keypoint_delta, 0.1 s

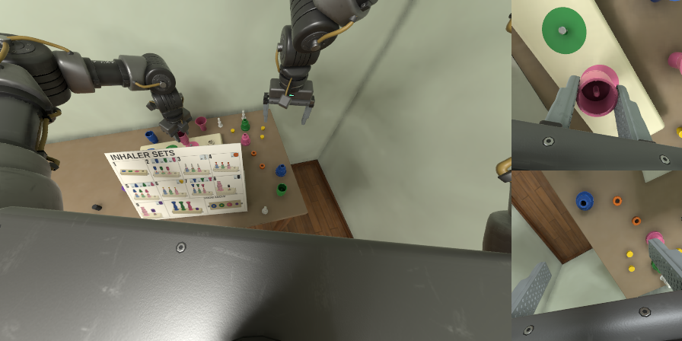R 93 402 403, 0 100 0, -100 0 9, 110. L -314 568 474, -18 98 11, 55 0 84, 39. Camera 1542, 0 88 47, 100 0 0

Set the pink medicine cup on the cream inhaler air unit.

R500500500499500500500500500 L513505502501500497503500507
